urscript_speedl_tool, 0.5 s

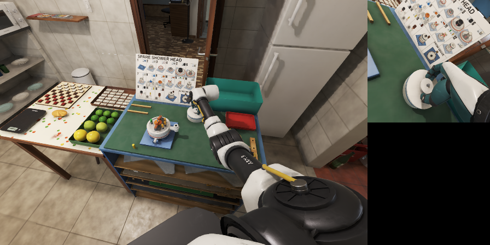R 77 632 688, 0 100 0, -33 0 94, 44, tips 15 17 124, 24 76 125, 6 76 125, -10 40 66, -21 39 60. Base. Camera 701, 0 74 68, 100 0 0

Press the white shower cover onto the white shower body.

speedl(in_tool([0.000, 0.000, 0.000, 0.00, 0.00, 0.00]), a=5)
rq_move(194)
set_thumb([0.002, 0.023, -0.003])
set_index([-0.003, -0.013, -0.002])
set_middle([0.000, -0.011, -0.002])
set_ring([0.000, 0.000, -0.004])
set_little([0.000, 0.000, -0.005])
set_base([0.000, 0.000, 0.000])
